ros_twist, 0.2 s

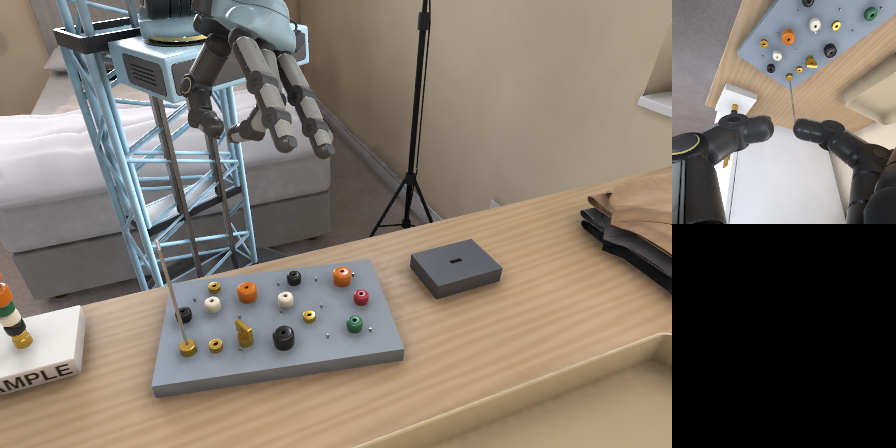R 494 -235 250, 10 -45 -89, 99 6 9, 18, tips 0 -22 158, 30 125 157, 0 19 160, -30 125 157. Camera 929 -522 466, -56 61 -56, 75 66 -2

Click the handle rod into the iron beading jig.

twist: {linear: {x: -0.014, y: -0.025, z: -0.032}, angular: {x: 0.25, y: -0.33, z: -0.79}}
gripper: {position: 0.019}
thumb: {thumb_x: 0.000, thumb_y: 0.000, thumb_z: 0.000}
index: {index_x: 0.000, index_y: 0.000, index_z: 0.000}
middle: {middle_x: 0.000, middle_y: 0.000, middle_z: 0.000}
ring: {ring_x: 0.000, ring_y: 0.000, ring_z: 0.000}
